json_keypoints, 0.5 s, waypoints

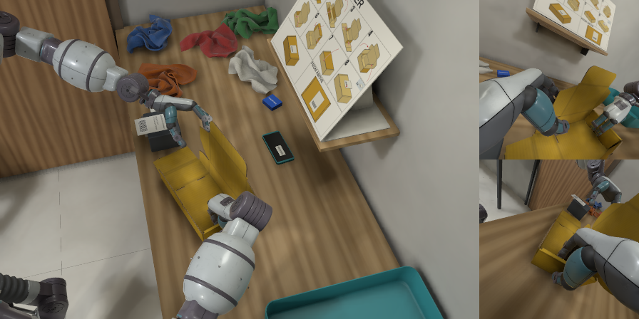R 688 7 29, 0 0 -100, -27 96 0, 23, tips 22 38 152, 29 81 154, 6 82 154. L 666 276 145, 17 -83 -53, -98 -12 -13, 57, tips 22 -19 153, 30 -96 155, 6 -96 154. Base. Camera 549 -699 1239, 16 61 -78, 96 -26 0
{"right": {"points": [687.8, 7.2, 149.4, 694.1, -13.4, 29.4, 682.5, 28.1, 29.4], "thumb": [21.8, 38.1, 152.0], "index": [29.3, 80.9, 153.9], "middle": [6.3, 82.4, 153.8]}, "left": {"points": [646.0, 375.9, 208.3, 628.6, 271.5, 139.9, 704.0, 280.8, 149.5], "thumb": [21.7, -19.1, 153.2], "index": [30.0, -96.0, 154.6], "middle": [5.9, -96.2, 154.4]}, "base": [0.0, 0.0, 0.000]}

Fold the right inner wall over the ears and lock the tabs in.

{"right": {"points": [688.3, 5.7, 150.8, 692.3, -7.0, 30.8, 685.3, 18.3, 30.8], "thumb": [22.9, 52.9, 148.2], "index": [29.4, 67.8, 151.0], "middle": [6.3, 75.6, 151.8]}, "left": {"points": [646.2, 375.3, 208.2, 628.7, 270.9, 139.8, 704.3, 280.2, 149.4], "thumb": [21.8, -19.2, 153.2], "index": [30.1, -96.4, 154.5], "middle": [6.0, -96.4, 154.1]}, "base": [0.1, -0.1, 0.000]}
